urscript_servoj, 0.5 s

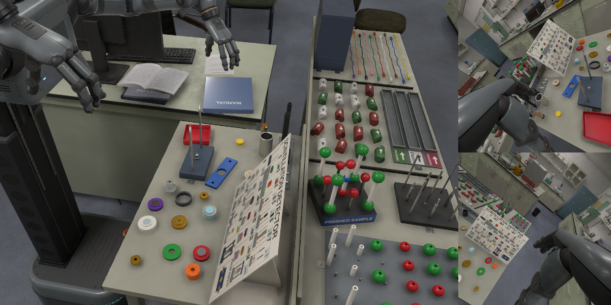R joints -5 94 53 116 99 -98 29, 427 -411 594, 0 0 -100, 100 0 0, 96, tips 17 -13 122, 29 106 123, 6 107 125, -18 107 121. L joints 17 68 -6 118 79 -72 -6, 547 293 309, 1 0 -100, -76 65 0, 96, tips 17 13 122, 29 -106 123, 6 -107 125, -18 -107 121. Torso joints 755. Base. Camera 803 -921 958, -13 74 -66, 98 18 2
servoj([-0.0814, 1.6480, 0.9190, 2.0233, 1.7226, -1.7117, 0.5031]) # right
rq_move(0) # right
set_thumb([0.017, -0.013, 0.122]) # right
set_index([0.029, 0.106, 0.123]) # right
set_middle([0.006, 0.107, 0.125]) # right
set_ring([-0.018, 0.107, 0.121]) # right
servoj([0.2910, 1.1874, -0.1066, 2.0585, 1.3854, -1.2508, -0.0966]) # left
rq_move(0) # left
set_thumb([0.017, 0.013, 0.122]) # left
set_index([0.029, -0.106, 0.123]) # left
set_middle([0.006, -0.107, 0.125]) # left
set_ring([-0.018, -0.107, 0.121]) # left
set_torso([0.755])
set_base([0.000, 0.000, 0.0000])

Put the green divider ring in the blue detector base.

servoj([-0.0465, 1.6014, 0.8073, 2.0185, 1.6912, -1.6535, 0.4283]) # right
set_index([0.029, 0.106, 0.124]) # right
servoj([0.2966, 1.1873, -0.1103, 2.0569, 1.3853, -1.2527, -0.0961]) # left
set_base([0.000, 0.000, 0.0002])
